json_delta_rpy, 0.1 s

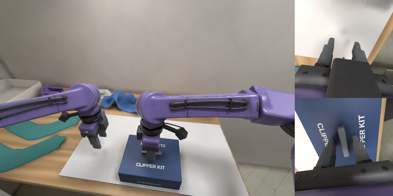R 395 -37 94, 0 -1 -100, -98 19 0, 39. L 460 160 88, 0 0 -100, -98 19 0, 43. Base. Camera 137 -6 520, 80 -5 -59, -6 -100 0

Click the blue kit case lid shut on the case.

{"right": {"position": {"x": 0.2, "y": 0.0, "z": 14.0}}}
